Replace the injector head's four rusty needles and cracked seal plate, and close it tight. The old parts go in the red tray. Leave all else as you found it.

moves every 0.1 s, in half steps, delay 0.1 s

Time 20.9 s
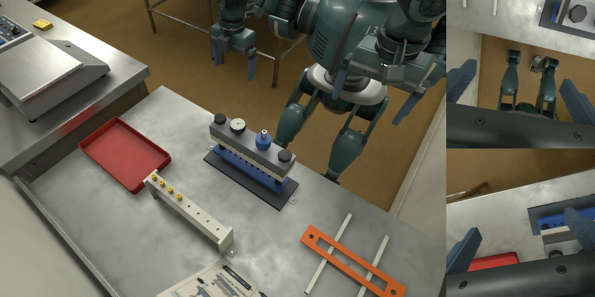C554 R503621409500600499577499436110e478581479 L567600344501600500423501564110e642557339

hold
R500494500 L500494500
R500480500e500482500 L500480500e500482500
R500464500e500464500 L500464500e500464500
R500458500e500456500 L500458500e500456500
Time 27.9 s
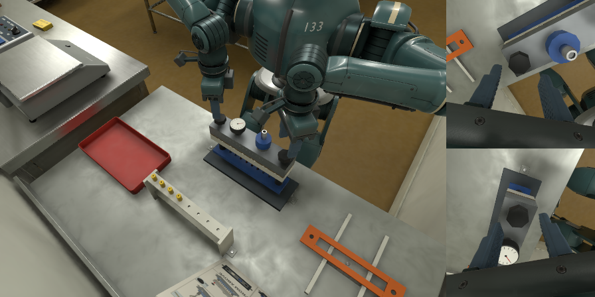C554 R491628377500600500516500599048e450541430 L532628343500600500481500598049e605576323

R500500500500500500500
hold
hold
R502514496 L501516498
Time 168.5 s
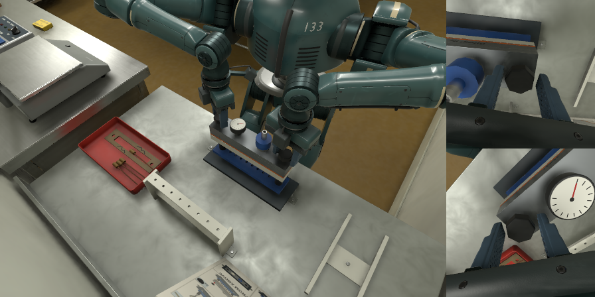C554 R492637376500600499548500412044e432570420 L532638342500600500576500435044e605568326

R500500500500382500500e492520498 L500500500500382500500
R500500500500382500500 L499500502500382500500
R501500498500382500500e495518496 L499498502500382500500e495470515
R498500499500382500500 L500500500503382499500
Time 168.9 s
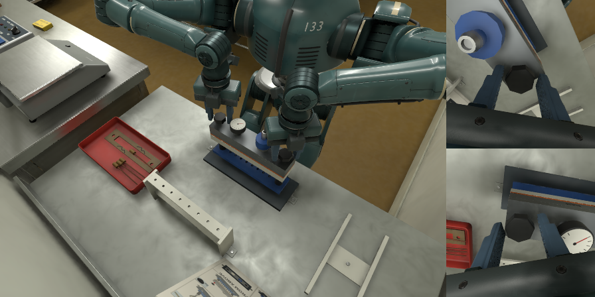C554 R492637376500600499598500481044e431575419 L532639343500600500598500517044e604564328

R500500500500390500460 L501500498503388499460
R500500500500432500460e499508497 L500500500500430500460
R500500500500474500461 L500500500500476500460
hold
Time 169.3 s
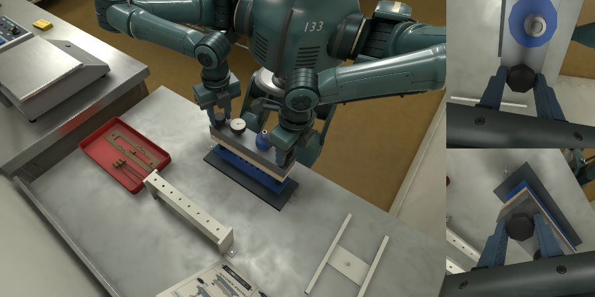C554 R492637376500600499590500543034e430578418 L532639342500600500568500573035e603559331

R500500500500508500500 L499500502500508500500
R500500500500550500500 L499500502500550500500
R500500500500594500500e505482503 L499500502500594500500e503518490
R500500500500616500500 L499500502499616502500
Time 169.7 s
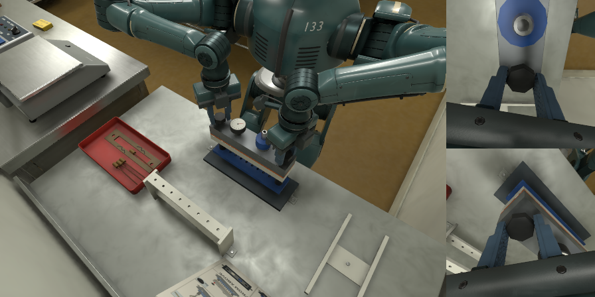C554 R492637375500600499598500520034e430578418 L532639342501600500584499554035e603560330

R502500501500620500500 L499500502499622502500
R502500501500618500500e507478504 L501500503499622502500
R502500501500618500500 L502500501499620502500e505522489
R502500501500620500500 L502500501499622502500
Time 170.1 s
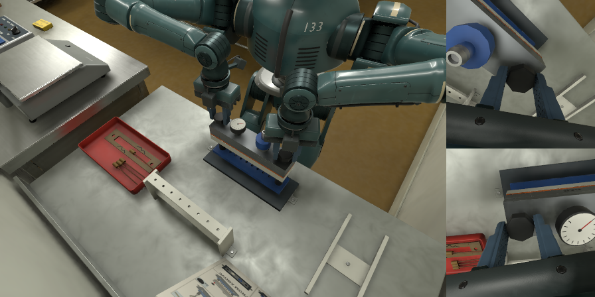C554 R492637375500600499578500437034e431573419 L532639342501600500595499470035e604565327

R502500501500620500500 L502500501499622502500
R502500501501620498500e509478504 L504500502502622501500e506522492
R503500499501620498500 L504500500502622501500
R503500499500618500500 L504500500500620500500
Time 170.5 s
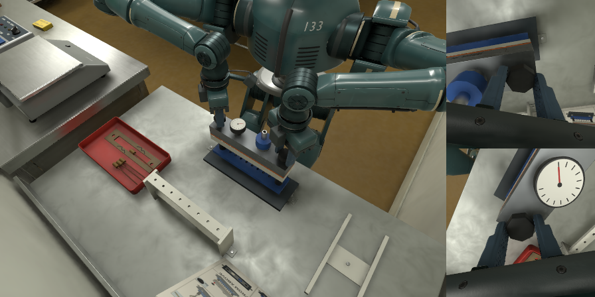C554 R491637376500600499499499400034e433568420 L531639343501600500536500407035e604570325

R503500499500618500500e513474504 L504500500500620500500e505520494
R503502499500618500500 L505500498500620500500
R503502499500618500500e516472503 L505500498500620500500
R503502499500620500500 L504500497500622500500
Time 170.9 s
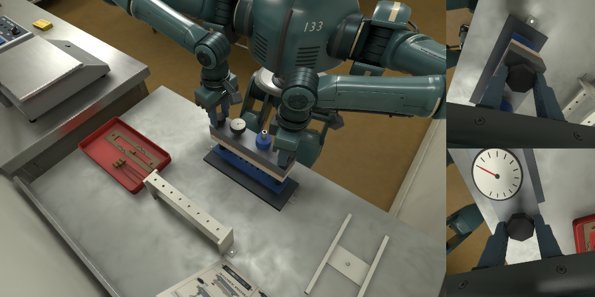C554 R492637376500600499422499437034e435563421 L531639343500600500450500413035e605574324

R503502499500620500500e516470503 L504500497500620500500e502514496
R503502499501620498500 L504500495500620500500
R503502499501620498500e521468503 L503500495500622500500
R501502498502618501500 L503500495498622499500
